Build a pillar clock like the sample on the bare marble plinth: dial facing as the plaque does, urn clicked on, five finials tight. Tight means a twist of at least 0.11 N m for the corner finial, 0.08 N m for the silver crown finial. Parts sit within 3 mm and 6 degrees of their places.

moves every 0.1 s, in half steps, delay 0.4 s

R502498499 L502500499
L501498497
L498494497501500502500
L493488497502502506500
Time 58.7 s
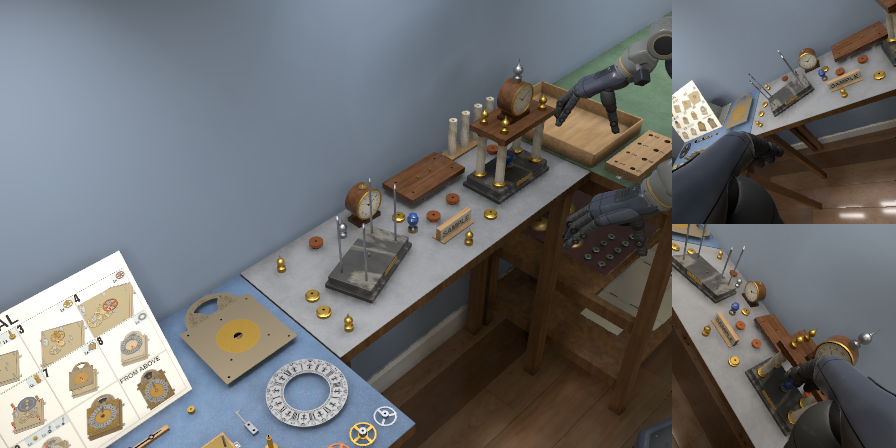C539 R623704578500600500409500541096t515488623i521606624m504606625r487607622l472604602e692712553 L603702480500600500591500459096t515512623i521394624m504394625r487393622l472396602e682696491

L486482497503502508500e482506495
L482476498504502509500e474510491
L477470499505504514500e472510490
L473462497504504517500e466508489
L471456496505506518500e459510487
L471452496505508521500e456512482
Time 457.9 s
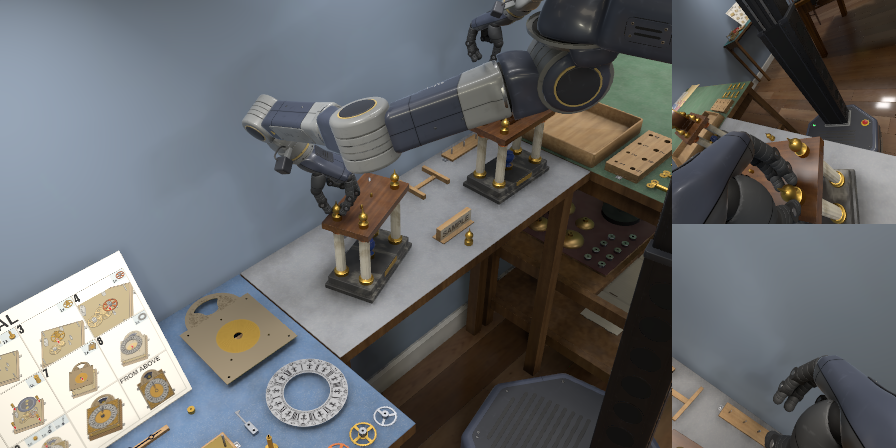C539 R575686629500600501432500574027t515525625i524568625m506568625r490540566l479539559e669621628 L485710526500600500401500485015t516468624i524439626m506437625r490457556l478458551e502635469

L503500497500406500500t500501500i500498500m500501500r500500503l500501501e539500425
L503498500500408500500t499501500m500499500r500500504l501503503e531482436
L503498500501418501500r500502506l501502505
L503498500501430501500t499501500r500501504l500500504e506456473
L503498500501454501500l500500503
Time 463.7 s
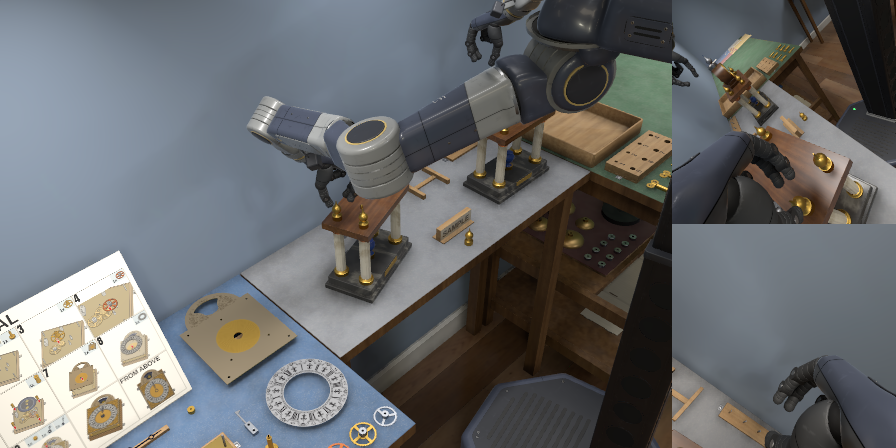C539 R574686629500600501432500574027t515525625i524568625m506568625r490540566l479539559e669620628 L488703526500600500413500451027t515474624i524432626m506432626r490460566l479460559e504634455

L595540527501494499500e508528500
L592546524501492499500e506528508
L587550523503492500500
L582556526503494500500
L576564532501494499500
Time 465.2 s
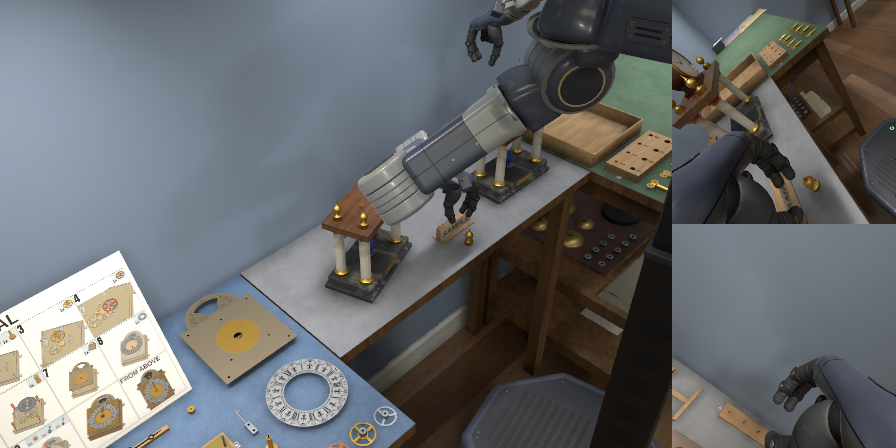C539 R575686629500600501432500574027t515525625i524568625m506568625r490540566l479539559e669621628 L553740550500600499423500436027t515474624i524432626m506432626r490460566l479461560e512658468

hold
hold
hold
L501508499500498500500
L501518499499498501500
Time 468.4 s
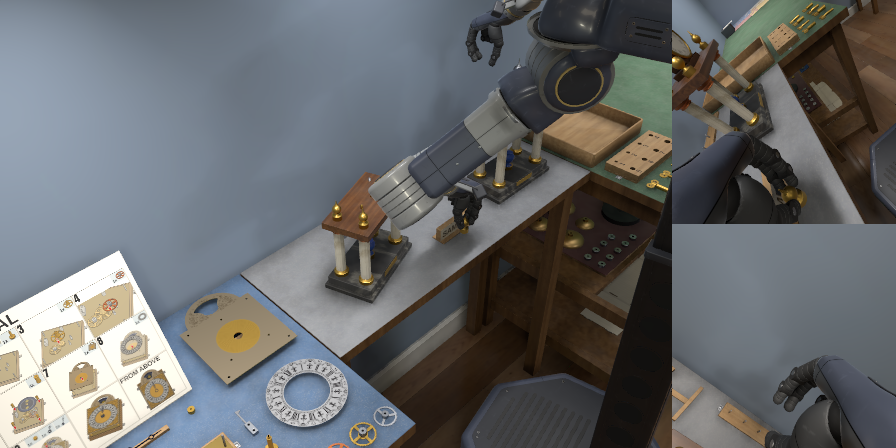C539 R575686630500600501432500574027t515525625i524568625m506568625r490540566l479539559e669621628 L554745555500600500432500426011t516467624i524442626m507442625r490460560l479460554e516663471

L433426528500464500500e483470498
L430426523500464500500e484470494
L427428514500464500500r500499499e487470491
L421434501500464500500e489470482
L417442487500464500500e493472472
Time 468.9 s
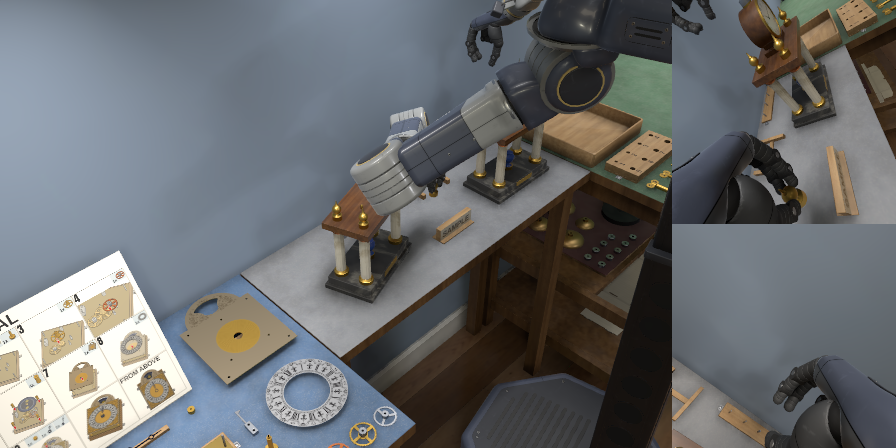C539 R575686629500600501432500574027t515525625i524568625m506568625r490540566l479539559e669621628 L537724564500600500461500408010t516467624i524442626m507442625r490459557l478459552e509652468

L420456472500466500500e498480463
L425470458501470501500e504484455
L440488459501476501500e508492459
L463506469500484500500
L482512481500492500500
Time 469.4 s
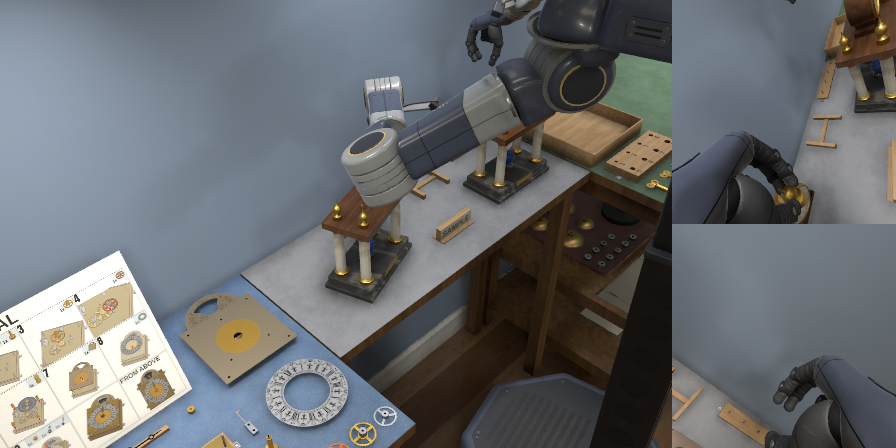C539 R575686630500600501432500574027t515525625i524568625m506568625r490540566l479539559e669620628 L515706565500600499495499400010t516467624i524442626m507442625r490458556l478459551e506644463

hold
hold
hold
L501500499
L501502499
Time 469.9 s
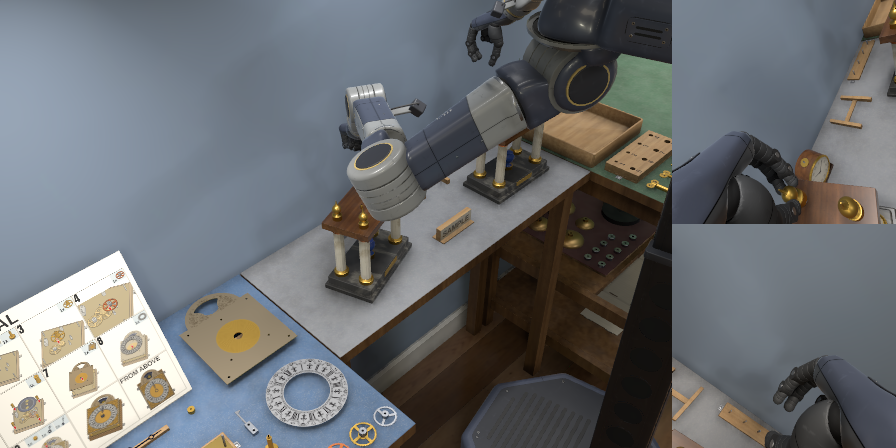C539 R575686629500600501432499574027t515525625i524568625m506568625r490540566l479539559e669620628 L503706557500600500511500401010t516467624i524442626m507442625r490458556l478459551e508643454

L501508499
L503510500
L503508500
L501506499
L501506499
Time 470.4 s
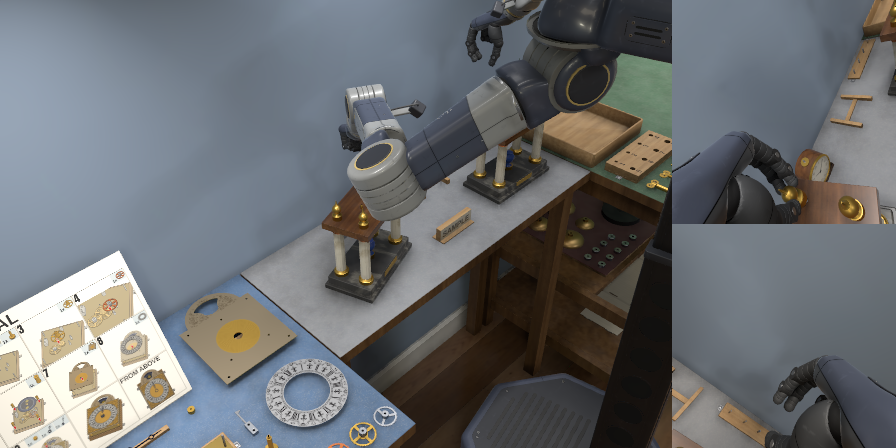C539 R575686629500600501432500574027t515525625i524568625m506568625r490540566l479539559e669620628 L503706557500600500511500401010t516467624i524442626m507442625r490458556l478459551e508643454

L503506497
L503506497
hold
hold
L501502499500528500500
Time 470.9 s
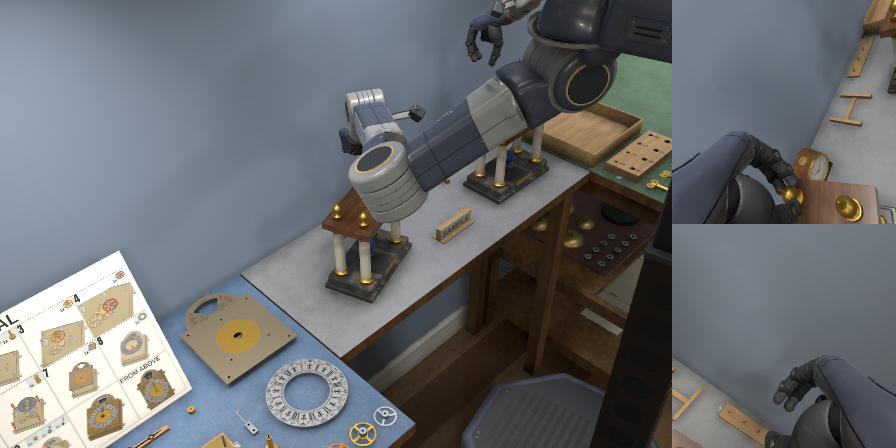C539 R575686629500600501432500574027t515525625i524568625m506568625r490540566l479539559e669620628 L503709558500600500511500401010t516467624i524442626m507442625r490458556l478459551e508645454

L501502499499558501500
L501502499499570501500
L500500497500578500500
L500500497501586499500
L501502499500594497500
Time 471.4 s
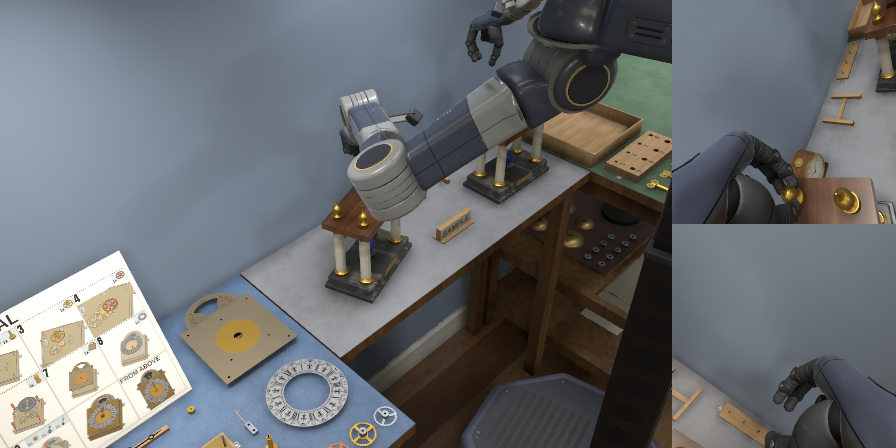C539 R575686629500600501432499574027t515525625i524568625m506568625r490540566l479539559e669620628 L503709557500600500497500400010t516467624i524442626m507442625r490458556l478459551e508644455

L501500499500602500500t501483494m499507497r500499499e483486601
L501500499500604500500
L500500497500604500500
L501500499500598500500e508474616
L501500499500588500500
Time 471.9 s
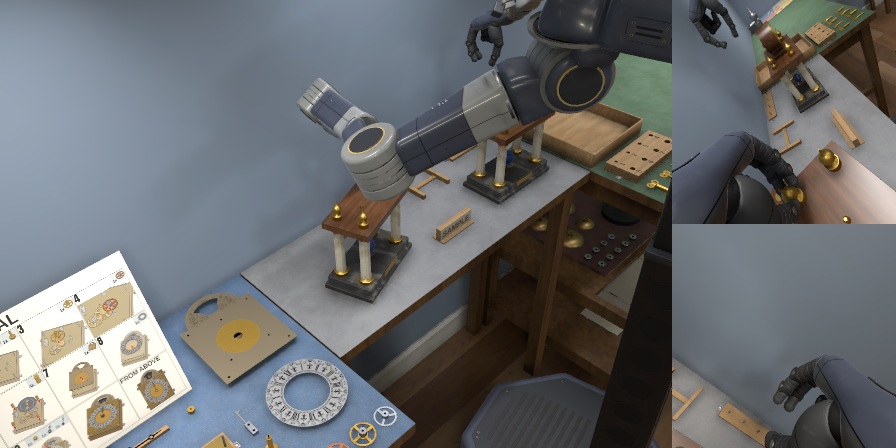C539 R575686629500600501432499574027t515525625i524568625m506568625r490540566l479539559e669621628 L503709557500600500426500433010t516467624i524442626m507442625r490458556l478459551e505645469

L501500499500560500500
L500500497500526500500
hold
hold
L500498497499488501500t500489497i499507498m500505498
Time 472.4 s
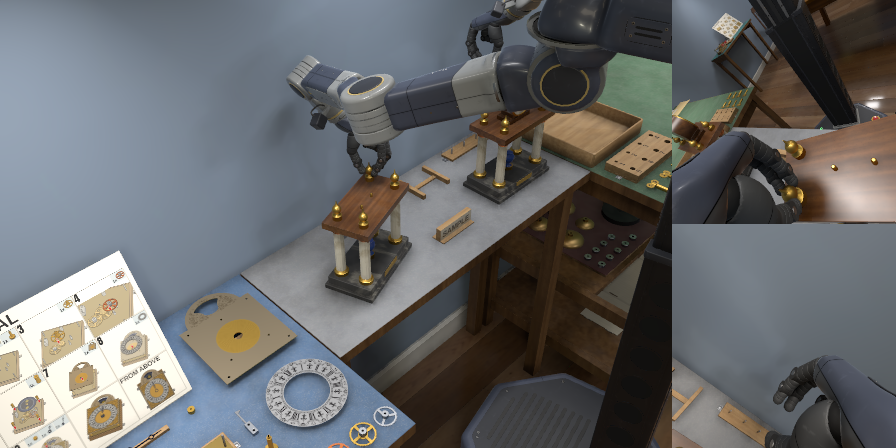C539 R575686630500600501432499574027t515525625i524568625m506568625r490540566l479539559e669621628 L503709557500600500401500514010t517467624i524442626m506442625r490457556l478459551e505639497

L500498497499472501500t500497500i500502500m500501500
L500500497500440500500t500501500i500499500m500499500e488510442
L500500497501412501500t501502500i499497500m500498500
L500500494501400501500t501503499i499496499m500497499e494524388
L501498496503396500500t501504500i500497500m500497500
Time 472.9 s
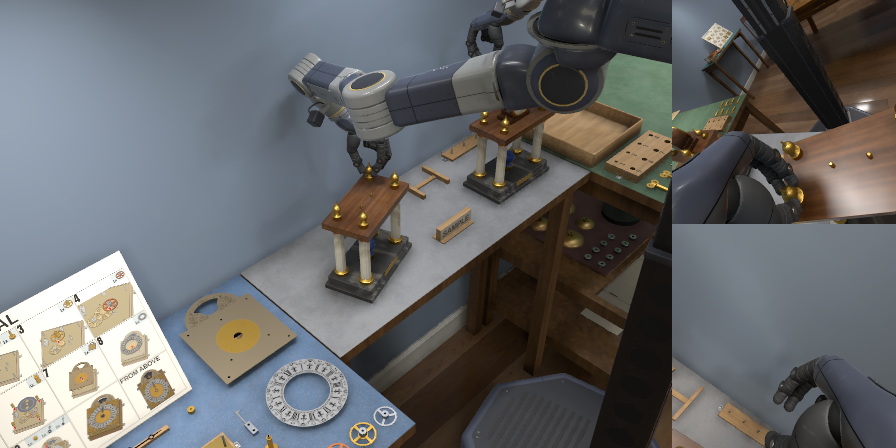C539 R575686630500600501432500574027t515525625i524568625m506568625r490540566l479539559e669621628 L503709557500600499401500514011t517467624i525441626m507441625r490457556l478459551e506639499

L501498496501396499500t500502500i500498500e511518393
L503498497501398499500t499500500i500498500m500498500r500500501
L504498498501408501500i500498500m500498500r500501502l500501504e511496429
L503498500501420501500t499500500r500502506l500501503
L504500498500426500500i499499500r500501504l501502506e510502466
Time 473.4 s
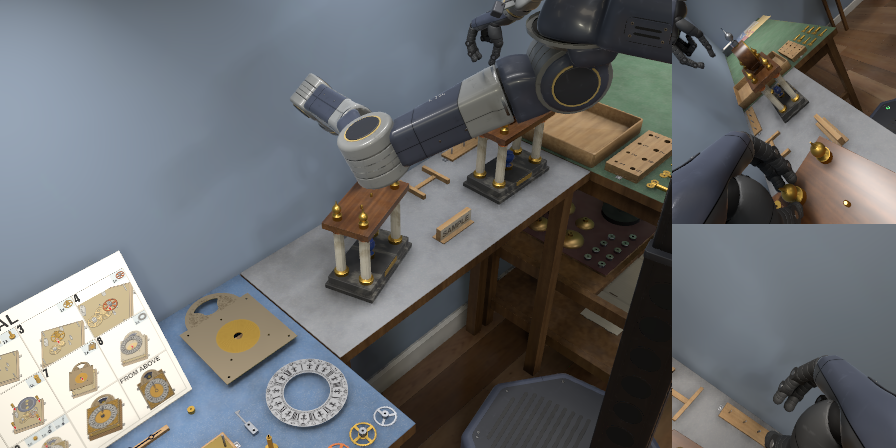C539 R574686629500600501432500574027t515525625i524568625m506568625r490540566l479539559e669620628 L503709557500600499425499434019t517471624i524437626m507437625r490457556l478459551e504644474

L504500498500428500500t499500501r500503504l501501504e526540475
L504500498500426500500r500502504l501501504e535558483
L501500499500422500500t499500500l500500502
L500498500500416500500
L500498500500410503500r500499501l500500501
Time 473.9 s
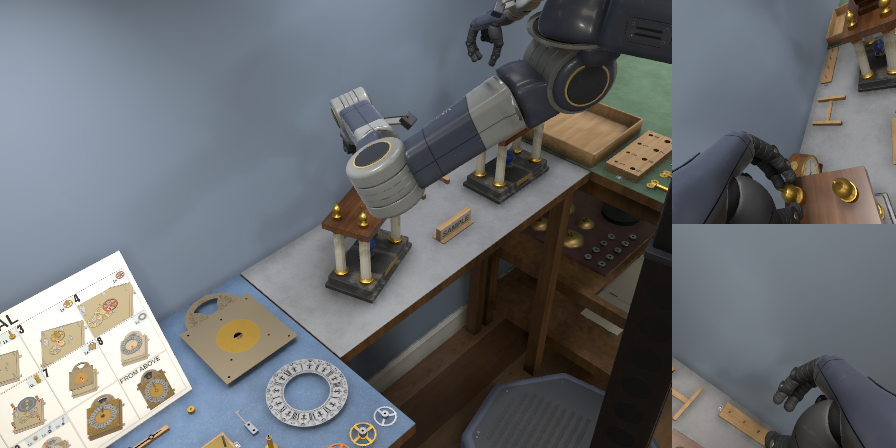C539 R575686629500600501432500574027t515525625i524568625m506568625r490540566l479539559e669621628 L503710557500600499496499400022t516471624i524435626m507435625r490459561l479460556e507644456

L500500500499402501500r500499501
L501500499499398501500r500499501e530556577
L501500499499406501500
L500502497499420501500r500500501
L501502496497454500500
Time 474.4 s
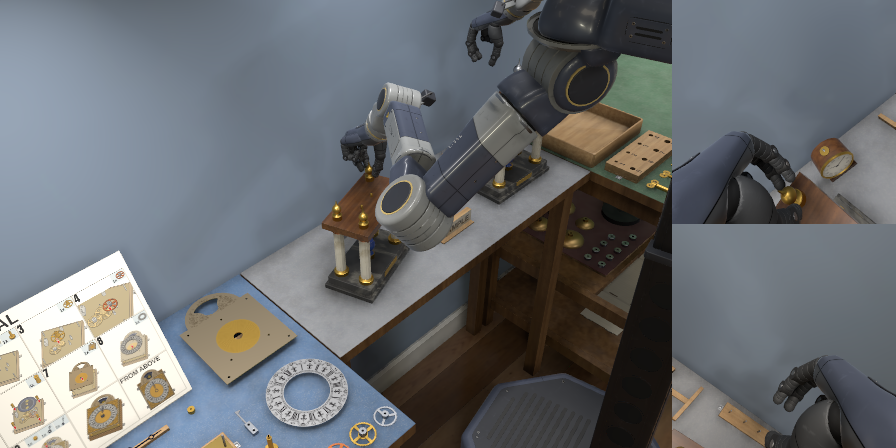C539 R575686629500600501432499574027t515525625i524568625m506568625r490540566l479539559e669621628 L503709557501600500568500427022t515471624i523434626m507435625r490460565l479461559e518661457

hold
L503500494497498500500
L503502494
hold
L500500497
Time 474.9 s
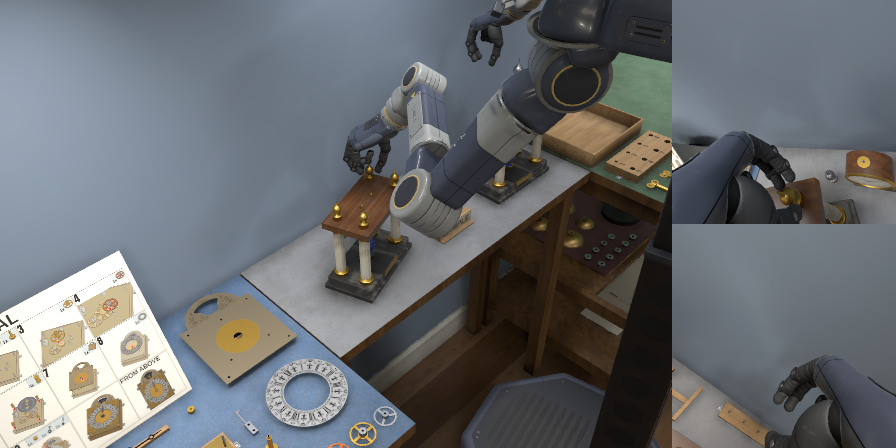C539 R575686630500600501432500574027t515525625i524568625m506568625r490540566l479539559e669621628 L503709558500600501599500484022t515471624i523434626m507435625r490460566l479461560e524672475

Lt500499500i500503500m500501500
Lt500498499i500503499
L500498497500504500500t500493498i500505498m500504498r500500499l500500499
L501498496500510500500t500498500i500502500m500501500r499500500l501500500e493494490
L501498496500518500500t500494499i500503500m500503499r500500499l500500499e492492482
